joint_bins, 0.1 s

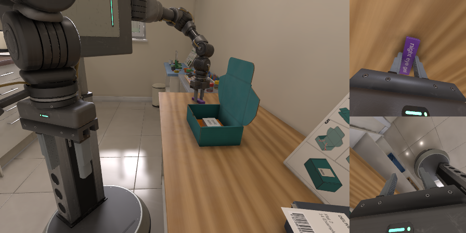R joints 103 43 -121 130 -67 -7 68, 399 -290 141, 0 0 -100, -97 -26 0, 60. L joints 87 91 -128 106 -51 -11 71, 262 591 15, 0 0 -100, 51 86 0, 29. Torso joints 786. Base. Camera 703 -441 366, -46 80 -39, 85 52 5

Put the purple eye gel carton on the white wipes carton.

128 128 128 128 128 128 128 138 134 135 140 135 110 129 131 63 128 128 128 128
